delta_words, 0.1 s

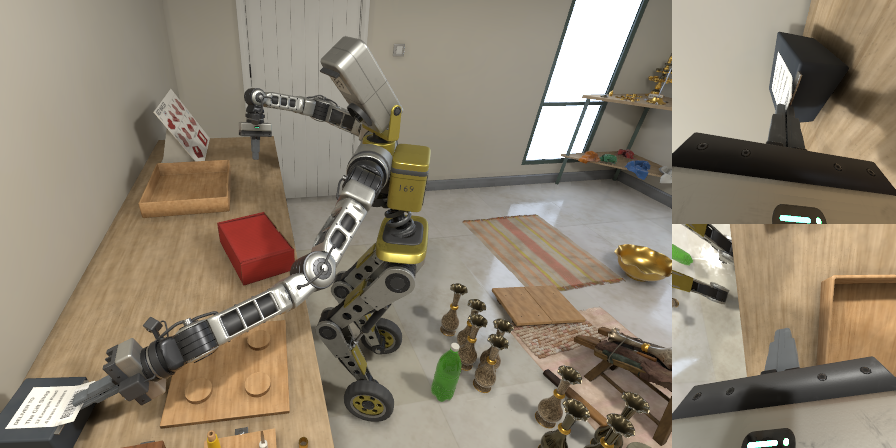R -282 535 1329, -2 97 -26, -91 -13 -40, 0. L -419 618 399, -88 33 -35, 34 94 3, 0. Base. Camera 706, 2 53 85, 100 -3 0

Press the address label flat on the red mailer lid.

R right 0 open 1 L left 3 up 17 close 1 B500500500
